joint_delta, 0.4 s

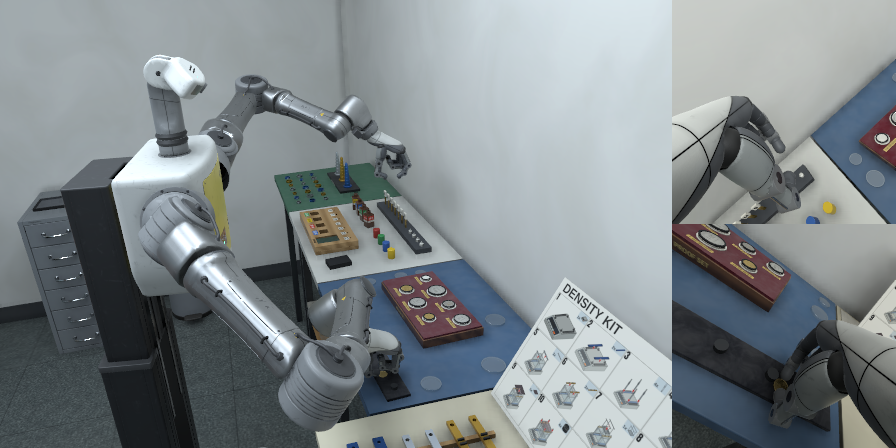R joints 45 54 -71 127 -160 73 -100, 462 -135 11, 2 4 -100, 99 15 3, 4, tips 17 37 123, 19 66 124, 7 47 71, -11 44 63. L joints 63 98 -68 128 64 -52 58, 580 410 292, 0 0 -100, -100 2 0, 14, tips 16 -29 123, 18 -72 124, 7 -47 80, -11 -44 71. Torso joints 776. Base. Camera 335 -1167 851, 4 91 -40, 100 -7 -6

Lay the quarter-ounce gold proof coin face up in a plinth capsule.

R502502501503503502500496t500506498i500494498m500501497r500502497 L500500500500500500500501t500499500i500500500m500500500r500500500 B500500500
